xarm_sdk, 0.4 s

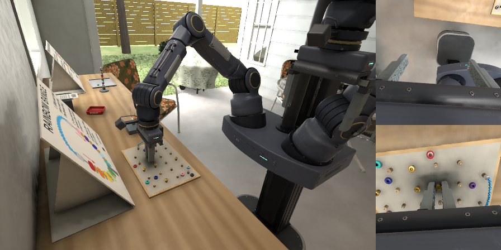R 550 -123 27, 0 0 -100, -1 -100 0, 12. L 341 244 305, 0 0 -100, 0 -100 0, 110. Base. Camera 765 431 466, -49 -74 -47, -85 53 5
right.set_servo_cartesian([549.5, -123.3, 26.9, 179.8, -0.1, -0.4])
right.set_gripper_position(90)
left.set_servo_cartesian([340.7, 243.7, 305.4, 180.0, 0.1, 0.0])
left.set_gripper_position(850)
base.move(0.0, 0.0, 0.0)

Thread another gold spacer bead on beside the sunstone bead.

right.set_servo_cartesian([549.4, -122.8, 33.0, 179.7, -0.1, -0.4])
right.set_gripper_position(0)
left.set_servo_cartesian([340.8, 243.7, 305.3, 180.1, 0.0, 0.0])
base.move(-0.1, -0.1, 0.0)
